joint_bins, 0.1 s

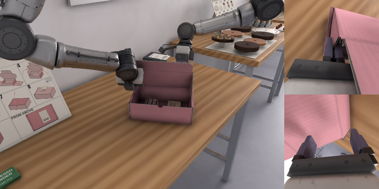R joints 15 40 -74 107 59 -69 1, 176 -120 950, -44 29 -85, 71 -47 -53, 86. L joints -10 39 -77 112 -42 -52 74, 143 101 940, 57 -30 -76, -45 -89 2, 2. Torso joints 653. Base. Camera -633 305 1351, 83 -25 -49, -30 -95 -1

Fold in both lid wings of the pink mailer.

130 118 126 118 130 126 123 232 128 128 128 128 127 128 128 0 128 128 128 128
